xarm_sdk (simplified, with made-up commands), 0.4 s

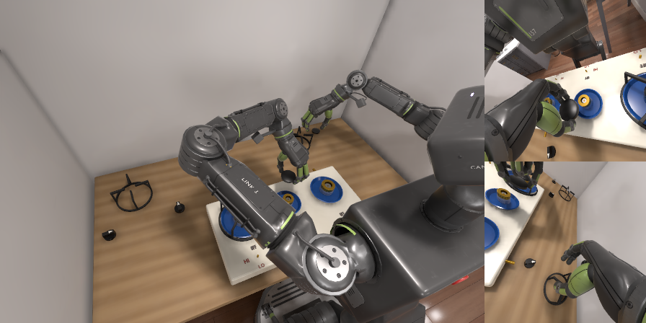R 543 -150 176, 0 0 -100, 26 97 0, 47, tips 15 16 125, 24 78 125, 6 78 125, -10 40 66, -21 39 60. L 362 70 176, 0 1 -100, 89 46 0, 43, tips 15 -18 124, 24 -77 126, 6 -76 125, -10 -42 56, -22 -42 51. Base. Camera -42 421 799, 61 -27 -74, -37 -93 3
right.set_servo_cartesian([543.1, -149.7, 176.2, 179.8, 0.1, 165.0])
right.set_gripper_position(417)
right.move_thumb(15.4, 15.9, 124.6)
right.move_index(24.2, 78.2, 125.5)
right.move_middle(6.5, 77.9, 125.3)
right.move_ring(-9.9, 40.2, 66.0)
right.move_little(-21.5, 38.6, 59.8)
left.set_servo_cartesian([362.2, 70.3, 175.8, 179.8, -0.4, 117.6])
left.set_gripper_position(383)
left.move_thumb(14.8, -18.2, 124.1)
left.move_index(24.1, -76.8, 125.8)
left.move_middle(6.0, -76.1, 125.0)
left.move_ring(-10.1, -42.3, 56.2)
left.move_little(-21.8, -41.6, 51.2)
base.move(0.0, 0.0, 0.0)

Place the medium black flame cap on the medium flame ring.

right.set_servo_cartesian([542.9, -150.8, 176.7, 179.9, 0.2, 164.9])
right.move_thumb(15.4, 16.1, 124.6)
right.move_index(24.2, 78.5, 125.5)
right.move_middle(6.4, 78.7, 125.2)
right.move_ring(-9.9, 40.2, 65.7)
right.move_little(-21.1, 39.1, 59.5)
left.set_servo_cartesian([338.7, -23.2, 159.5, 180.0, -0.2, 108.3])
left.set_gripper_position(251)
left.move_thumb(15.4, -31.2, 122.0)
left.move_index(23.5, -70.0, 125.0)
left.move_middle(5.9, -69.6, 122.8)
left.move_ring(-10.6, -41.9, 56.7)
left.move_little(-21.2, -40.8, 51.8)
base.move(0.0, -0.1, 0.0)
